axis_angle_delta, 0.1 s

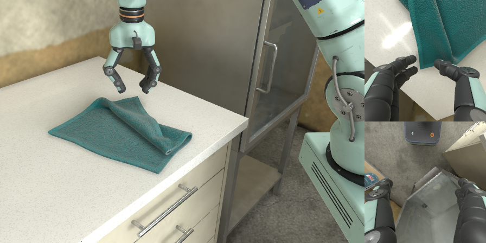R 529 60 1153, 0 0 -100, 0 100 0, 152, tips 0 -92 177, 15 90 178, -15 90 178. L 412 649 975, 0 0 -100, -23 97 0, 40, tips 0 32 176, 15 -31 179, -15 -30 178. Camera -496 635 1417, 85 -12 -52, -10 -99 5

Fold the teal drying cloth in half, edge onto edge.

right position: 0.0 0.0 0.0
left position: 0.3 -0.1 -0.2; rotation: 0.00 -0.01 1.00 0.6; gripper: 4.1; thumb: 0.0 0.0 0.0; index: 0.0 0.0 0.0; middle: 0.0 0.0 0.0
